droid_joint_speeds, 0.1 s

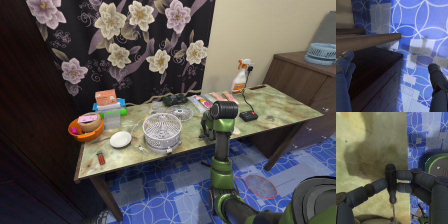R joints 20 27 120 12 -107 169, 550 -370 744, 0 0 -100, -100 3 0, 11, tips 0 -15 128, 12 14 130, -12 13 130. L joints -1 -15 105 0 -100 -1, 413 216 384, 50 -1 -87, -86 2 -50, 126, tips 0 75 145, 12 -74 147, -12 -74 147. Torso joints 279. Camera 115 -26 1299, 76 -23 -61, -29 -96 0

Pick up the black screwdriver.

[0.00, 0.13, 0.03, 0.01, -0.16, 0.03, 1.00, 0.000, 0.000, 0.000, 0.000, 0.000, 0.000, 0.000, 0.000, 0.000, 0.00, 0.00, 0.00, 0.00, 0.00, 0.00, 0.00, 0.000, 0.000, 0.000, 0.000, 0.000, 0.000, 0.000, 0.000, 0.000, 0.000]
